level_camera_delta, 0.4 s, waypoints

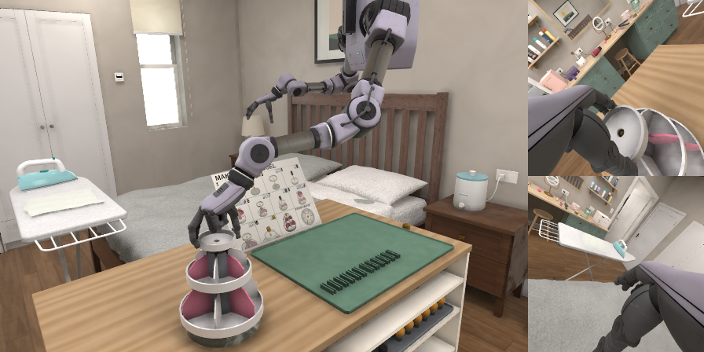R -26 199 1791, -19 98 -2, -98 -19 7, 96, tips 15 -12 123, 26 105 124, 5 106 125, -16 106 122, -40 102 103. L -123 366 797, 1 100 -3, 93 0 38, 86, tips 15 1 125, 25 -101 125, 5 -100 125, -12 -43 56, -28 -40 50. Base. Camera 603, -1 26 96, 100 4 0

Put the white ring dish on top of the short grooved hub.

R500500500500500500500t500500500 L500517500500500500485t501488501i500505501m499507500r500500500l500500500 B500500500
